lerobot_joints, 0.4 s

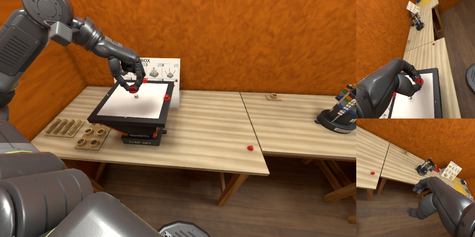R joints 104 75 -71 121 -99 88 -135, 414 -317 1141, 0 0 -100, 100 0 0, 50, tips 15 14 125, 24 79 125, 6 79 125, -10 40 66, -21 39 60. L joints 130 91 -90 118 112 -86 -4, 325 354 1168, 1 0 -100, -79 61 -1, 9, tips 15 -33 124, 24 -57 126, 6 -57 125, -10 -43 56, -22 -42 51. Torso joints 302. Base. Head 30 43. Camera 78 42 1395, 60 37 -71, 50 -86 -2
{"right_j1.pos": 103.6, "right_j2.pos": 74.6, "right_j3.pos": -71.3, "right_j4.pos": 120.8, "right_j5.pos": -98.6, "right_j6.pos": 88.2, "right_j7.pos": -134.6, "right_grip.pos": 52, "right_thumb_x.pos": 14.6, "right_thumb_y.pos": 14.3, "right_thumb_z.pos": 124.6, "right_index_x.pos": 23.6, "right_index_y.pos": 79.2, "right_index_z.pos": 125.4, "right_middle_x.pos": 6.4, "right_middle_y.pos": 79.3, "right_middle_z.pos": 125.1, "right_ring_x.pos": -9.5, "right_ring_y.pos": 40.2, "right_ring_z.pos": 65.9, "right_little_x.pos": -21.3, "right_little_y.pos": 38.7, "right_little_z.pos": 59.6, "left_j1.pos": 130.1, "left_j2.pos": 90.8, "left_j3.pos": -90.0, "left_j4.pos": 118.2, "left_j5.pos": 112.3, "left_j6.pos": -85.8, "left_j7.pos": -3.9, "left_grip.pos": 10, "left_thumb_x.pos": 14.7, "left_thumb_y.pos": -32.6, "left_thumb_z.pos": 124.2, "left_index_x.pos": 24.1, "left_index_y.pos": -56.6, "left_index_z.pos": 125.7, "left_middle_x.pos": 6.0, "left_middle_y.pos": -57.0, "left_middle_z.pos": 125.0, "left_ring_x.pos": -9.8, "left_ring_y.pos": -42.6, "left_ring_z.pos": 55.6, "left_little_x.pos": -21.8, "left_little_y.pos": -41.6, "left_little_z.pos": 51.0, "t1.pos": 301.7, "forward.pos": 0.0, "left.pos": 0.0, "turn_left.pos": 0.0, "pan.pos": 30.3, "tilt.pos": 43.4}

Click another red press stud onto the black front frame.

{"right_j1.pos": 103.6, "right_j2.pos": 74.5, "right_j3.pos": -71.4, "right_j4.pos": 120.8, "right_j5.pos": -98.6, "right_j6.pos": 88.2, "right_j7.pos": -134.6, "right_grip.pos": 52, "right_thumb_x.pos": 14.6, "right_thumb_y.pos": 14.6, "right_thumb_z.pos": 124.6, "right_index_x.pos": 23.5, "right_index_y.pos": 79.4, "right_index_z.pos": 125.4, "right_middle_x.pos": 6.4, "right_middle_y.pos": 79.4, "right_middle_z.pos": 125.0, "right_ring_x.pos": -9.6, "right_ring_y.pos": 40.2, "right_ring_z.pos": 65.9, "right_little_x.pos": -21.1, "right_little_y.pos": 38.7, "right_little_z.pos": 59.6, "left_j1.pos": 132.8, "left_j2.pos": 104.9, "left_j3.pos": -97.5, "left_j4.pos": 121.4, "left_j5.pos": 109.6, "left_j6.pos": -87.0, "left_j7.pos": -15.4, "left_grip.pos": 0, "left_thumb_x.pos": 16.5, "left_thumb_y.pos": -46.7, "left_thumb_z.pos": 119.9, "left_index_x.pos": 21.9, "left_index_y.pos": -47.4, "left_index_z.pos": 122.1, "left_middle_x.pos": 5.8, "left_middle_y.pos": -51.7, "left_middle_z.pos": 122.7, "left_ring_x.pos": -10.1, "left_ring_y.pos": -42.1, "left_ring_z.pos": 55.7, "left_little_x.pos": -21.2, "left_little_y.pos": -41.1, "left_little_z.pos": 51.6, "t1.pos": 301.8, "forward.pos": 0.0, "left.pos": 0.1, "turn_left.pos": 0.0, "pan.pos": 30.3, "tilt.pos": 43.4}
